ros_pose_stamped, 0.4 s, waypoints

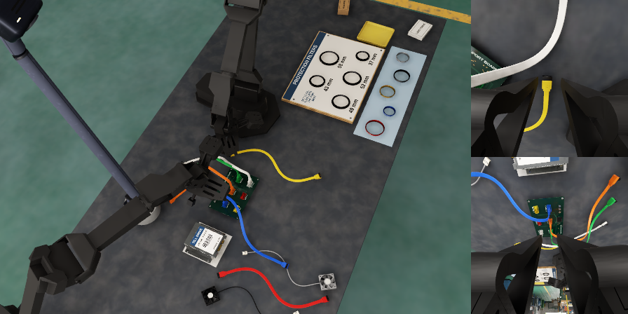R 199 108 167, -2 39 -92, -99 -11 -2, 19. L 105 298 27, 1 1 -100, -74 67 0, 29. Camera 643 -285 1234, -35 40 -85, 82 57 -7
right_pose: {position: {x: 0.1992, y: 0.1082, z: 0.1673}, orientation: {x: -0.731, y: 0.653, z: 0.140, w: 0.140}}
right_gripper: {position: 0.0191}
left_pose: {position: {x: 0.1048, y: 0.2982, z: 0.0273}, orientation: {x: -0.408, y: 0.913, z: 0.004, w: 0.007}}
left_gripper: {position: 0.0294}

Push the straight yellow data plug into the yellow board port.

right_pose: {position: {x: 0.1991, y: 0.1080, z: 0.1663}, orientation: {x: -0.728, y: 0.656, z: 0.139, w: 0.144}}
left_pose: {position: {x: 0.1038, y: 0.2991, z: 0.0149}, orientation: {x: -0.407, y: 0.913, z: 0.004, w: 0.007}}
left_gripper: {position: 0.0293}
